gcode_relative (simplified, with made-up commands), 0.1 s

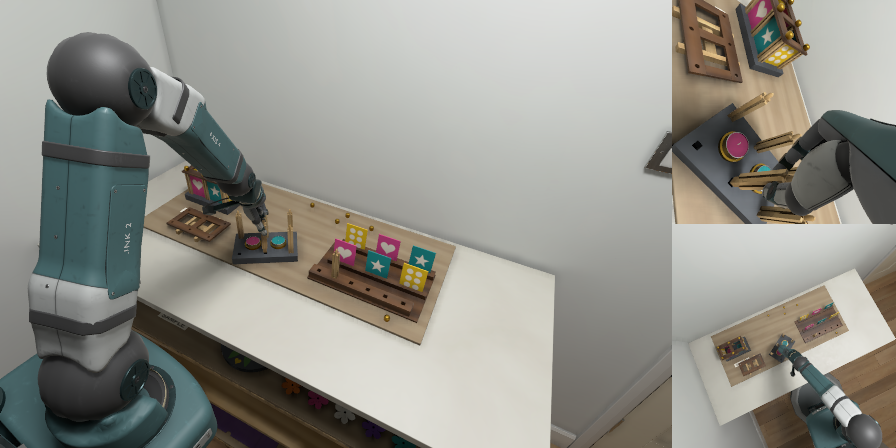R 547 160 119, 10 -23 -97, 79 61 -6, 3, tips 15 32 124, 16 56 125, 7 44 63. Base. Camera -7 -368 724, 69 39 -62, 52 -85 4

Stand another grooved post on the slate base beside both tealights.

G91 G1 X0.5 Y0.0 Z-1.4 A0.0 B0.0 C0.0 S0.0
